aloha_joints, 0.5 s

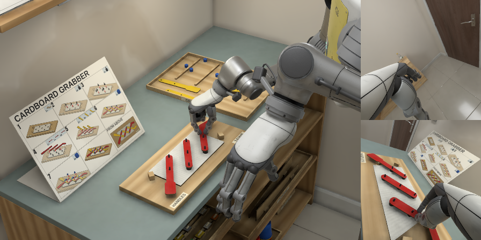R joints -5 35 -35 117 4 -60 41, 461 -238 52, -1 5 -100, 99 12 0, 0, tips 17 41 134, 18 61 135, 7 48 69, -11 46 61. L joints 120 137 -102 137 -108 91 -111, 325 507 480, 0 -1 -100, -64 -76 1, 104, tips 9 10 133, 25 -112 135, 6 -113 135, -11 -113 131. Torso joints 913. Base. Camera 345 1254 1159, 10 -81 -58, -99 -10 -4
[2.086, 2.387, -1.776, 2.387, -1.879, 1.595, -1.940, 1.00, 0.009, 0.010, 0.133, 0.025, -0.112, 0.135, 0.006, -0.113, 0.135, -0.011, -0.113, 0.131, -0.092, 0.604, -0.614, 2.045, 0.065, -1.045, 0.718, 0.00, 0.017, 0.041, 0.134, 0.018, 0.061, 0.135, 0.007, 0.048, 0.069, -0.011, 0.046, 0.061, 0.913, 0.000, 0.000, 0.000]

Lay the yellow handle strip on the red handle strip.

[2.086, 2.387, -1.776, 2.387, -1.879, 1.595, -1.941, 1.00, 0.009, 0.010, 0.133, 0.025, -0.112, 0.135, 0.006, -0.113, 0.135, -0.011, -0.113, 0.131, -0.089, 0.609, -0.611, 2.065, 0.071, -1.063, 0.719, 0.27, 0.014, 0.020, 0.134, 0.017, 0.081, 0.135, 0.007, 0.048, 0.078, -0.011, 0.043, 0.071, 0.913, 0.000, 0.000, 0.000]
